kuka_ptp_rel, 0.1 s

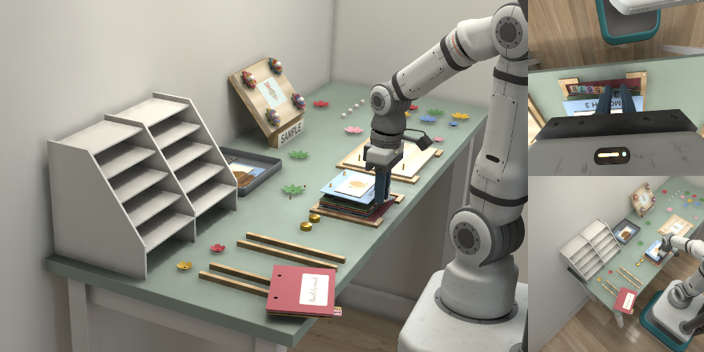R joints 28 -8 139 0 50 -25, 311 -135 50, 0 0 -100, 6 100 0, 16. Torso joints 352. Base. Camera -148 1552 823, 37 -84 -39, -91 -41 3

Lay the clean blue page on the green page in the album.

PTP_REL {A1 0.03, A2 -0.18, A3 0.14, A4 0.01, A5 0.01, A6 -0.03}
GRIP(0.0)
